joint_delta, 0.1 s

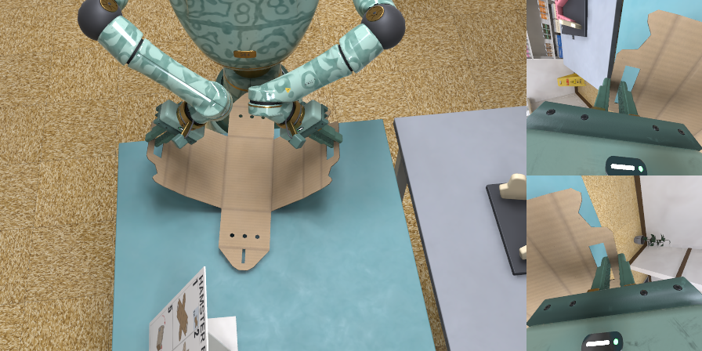R joints 111 9 -126 92 -133 128 31, 466 -193 975, 0 -73 -68, 0 -68 73, 16. L joints 106 19 -119 97 139 -140 -49, 461 227 974, -1 73 -68, 1 -68 -73, 16. Torso joints 331. Base. Camera 1419 152 2285, -55 -5 -84, -4 100 -4

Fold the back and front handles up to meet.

R462611550553490416532493 L425614596547385547430494 B500500500
